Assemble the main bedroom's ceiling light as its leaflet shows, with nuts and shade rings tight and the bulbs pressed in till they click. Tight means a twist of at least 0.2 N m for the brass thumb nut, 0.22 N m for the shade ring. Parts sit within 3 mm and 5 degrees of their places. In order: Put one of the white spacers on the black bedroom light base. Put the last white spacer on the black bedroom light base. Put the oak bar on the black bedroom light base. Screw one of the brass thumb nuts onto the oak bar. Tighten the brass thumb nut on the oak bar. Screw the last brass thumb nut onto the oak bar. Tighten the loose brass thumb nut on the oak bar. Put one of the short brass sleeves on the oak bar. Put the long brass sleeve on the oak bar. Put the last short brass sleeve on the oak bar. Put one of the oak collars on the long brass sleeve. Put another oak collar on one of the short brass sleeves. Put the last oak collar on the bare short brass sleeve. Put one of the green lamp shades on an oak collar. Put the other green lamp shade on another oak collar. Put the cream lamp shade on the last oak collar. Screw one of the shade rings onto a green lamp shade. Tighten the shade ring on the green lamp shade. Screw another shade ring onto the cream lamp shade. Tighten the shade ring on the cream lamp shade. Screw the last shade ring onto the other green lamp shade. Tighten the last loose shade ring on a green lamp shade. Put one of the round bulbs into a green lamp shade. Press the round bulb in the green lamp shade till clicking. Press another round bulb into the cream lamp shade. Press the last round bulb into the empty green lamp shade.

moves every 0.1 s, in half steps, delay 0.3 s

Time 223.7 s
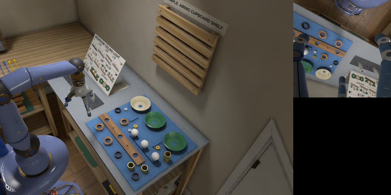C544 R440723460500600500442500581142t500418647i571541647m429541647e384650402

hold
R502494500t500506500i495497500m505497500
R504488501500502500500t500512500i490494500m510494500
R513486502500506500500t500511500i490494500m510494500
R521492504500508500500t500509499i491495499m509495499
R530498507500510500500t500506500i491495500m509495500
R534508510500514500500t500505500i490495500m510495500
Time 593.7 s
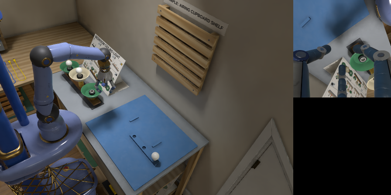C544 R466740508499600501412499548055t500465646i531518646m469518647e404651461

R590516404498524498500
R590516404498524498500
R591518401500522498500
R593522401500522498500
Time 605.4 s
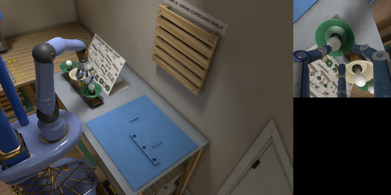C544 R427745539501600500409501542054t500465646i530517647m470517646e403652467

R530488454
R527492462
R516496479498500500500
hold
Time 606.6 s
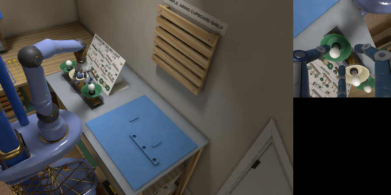C544 R429738527500600500409500542059t500463646i533519647m467519646e393650458

hold
hold
hold
hold
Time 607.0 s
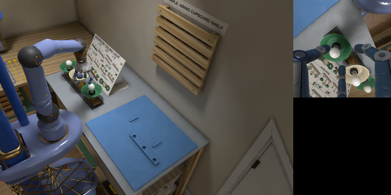C544 R429738527500600500409500542059t500463646i533519647m467519646e393650458

done
